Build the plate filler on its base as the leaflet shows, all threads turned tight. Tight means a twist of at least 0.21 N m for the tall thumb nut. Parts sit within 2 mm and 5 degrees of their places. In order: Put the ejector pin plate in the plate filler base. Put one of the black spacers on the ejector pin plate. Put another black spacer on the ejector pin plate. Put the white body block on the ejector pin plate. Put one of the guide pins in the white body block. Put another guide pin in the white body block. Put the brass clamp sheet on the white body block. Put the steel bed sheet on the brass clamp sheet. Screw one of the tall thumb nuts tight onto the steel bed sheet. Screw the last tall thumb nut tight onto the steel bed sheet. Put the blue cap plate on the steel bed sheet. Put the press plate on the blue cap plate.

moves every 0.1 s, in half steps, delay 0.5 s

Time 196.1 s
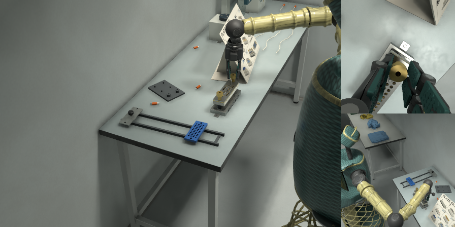C536 R562755685500600500596500472027e682688685

R501500498500600500500
R501500498500598500500e497502500
R501500498500598500500
R501500498500600500500
R501500498500600500500
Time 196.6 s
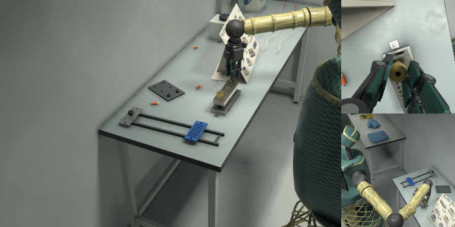C536 R562755685499600500534500406027e682689685

R501500498500600500500e497504500
R501500498500600500500
R501500498500600500500
R501500498500598500500
R501500498500598500500
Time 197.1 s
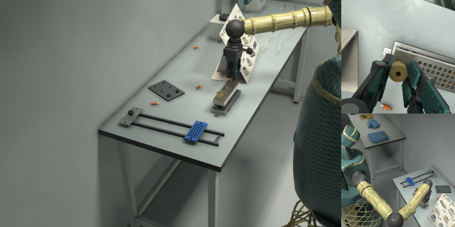C536 R562755685499600501445500417027e682688685

R501500498500600500500e497506500
R501500498500600500500
R501500498500592500500
R501500498500584500500
R501498498500558500500
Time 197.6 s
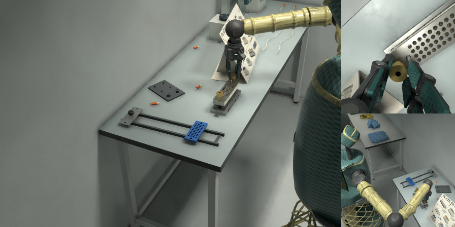C536 R562755685500600501400500496027e682688685

R501498498500526500500
hold
hold
R501498498500466500510
R501498498500432500500
